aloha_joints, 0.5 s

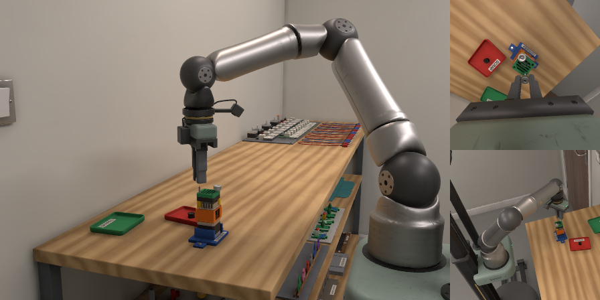R joints 53 41 88 110 -43 74 -173, 473 70 149, 0 0 -100, -66 75 0, 16. Torso joints 432. Camera 59 998 414, 35 -92 -20, -93 -36 0
[0.927, 0.718, 1.533, 1.921, -0.755, 1.289, -3.013, 0.15, 0.432]

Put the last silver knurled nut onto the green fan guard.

[0.920, 0.794, 1.572, 1.925, -0.825, 1.330, -3.000, 0.00, 0.433]
